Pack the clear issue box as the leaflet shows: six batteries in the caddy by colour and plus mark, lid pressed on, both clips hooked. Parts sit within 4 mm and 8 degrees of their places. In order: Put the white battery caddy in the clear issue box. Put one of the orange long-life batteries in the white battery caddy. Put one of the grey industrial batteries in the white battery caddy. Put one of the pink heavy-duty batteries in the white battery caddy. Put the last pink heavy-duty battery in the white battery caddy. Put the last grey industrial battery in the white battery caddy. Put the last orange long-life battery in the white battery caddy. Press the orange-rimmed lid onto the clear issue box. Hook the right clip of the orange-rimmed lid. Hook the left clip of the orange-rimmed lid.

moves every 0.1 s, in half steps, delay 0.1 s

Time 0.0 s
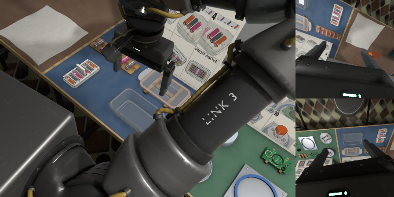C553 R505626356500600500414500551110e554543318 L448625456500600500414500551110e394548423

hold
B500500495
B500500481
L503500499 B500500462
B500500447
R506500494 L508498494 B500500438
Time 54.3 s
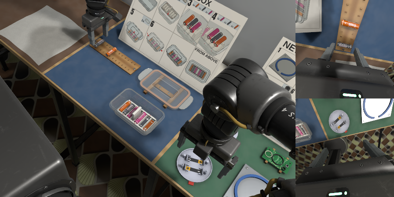C553 R545664327500600500577500436110e571572277 L467699465500600500436500423060e417599452

L500516500e497518503
hold
hold
hold
L500500500500500500460
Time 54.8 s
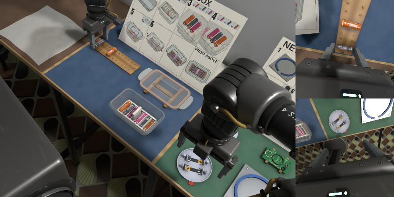C553 R545664327500600500577500436110e571572277 L467702465500600500436500423060e416601452

L500500500500500500460
L500500500500500500460
L500500500500500500490
L498498499500500500490
L498488499500500500490
L501472498
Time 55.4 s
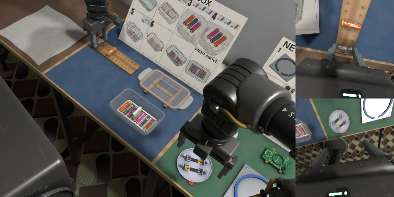C553 R545664327500600500577500436110e571572277 L467702465500600500436500423049e416601452

L505446493500494500500
L509428482500482500500
L518434462500462500500
L530452440499440502500
L539474425499422502500
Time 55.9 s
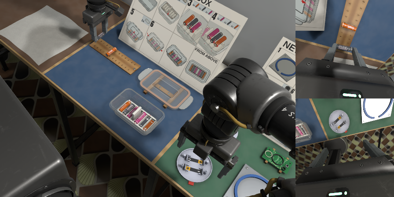C553 R545664327500600500577500436110e571572277 L470689460501600500451500413049e415594452

L542490417499414502500
L543500413500410500500e547500487
L543500413500410500500e553490483
L544500412500410500500e555496481
L543498409500410500500e562494475
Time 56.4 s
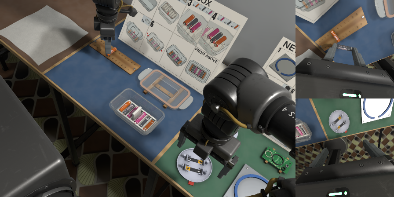C553 R545664327500600500577500436110e571572277 L481687440500600500522500403049e427594448

L544500412500410500500e565496472
L543500413500408500500e563498471
L543500413498408499500e565494466
L541500413500410500500e566496462
L544500412500410500500e568498458
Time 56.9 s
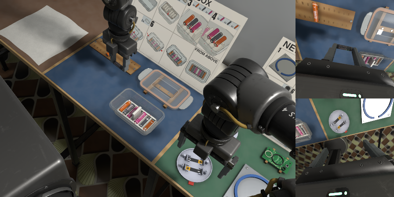C553 R545664327500600500577500436110e571572277 L492687418500600500584500446049e444592441

L544500412500410500500e567496454
L544500412500408500500e566500451
L541500413500408500500e565506447
L541498413500408500500e566500440
L543498413500410500500e561500441
